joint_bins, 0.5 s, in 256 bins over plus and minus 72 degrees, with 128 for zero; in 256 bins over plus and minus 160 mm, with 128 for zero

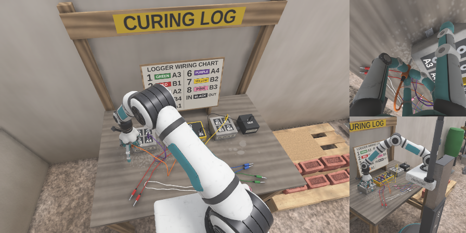R joints -32 59 82 4 45 115, 552 328 113, -10 -1 -100, 9 -100 0, 9, tips 0 -13 132, 99 -32 141, 8 7 130, -9 11 132, -89 -29 145. Torso joints 884. Base. Camera 19 176 976, 63 -12 -76, -18 -98 0

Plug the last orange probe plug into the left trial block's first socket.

129 121 125 118 138 83 0 128 128 128 128 128 128 127 129 128 129 127 127 128 128 128 128 128 128 128
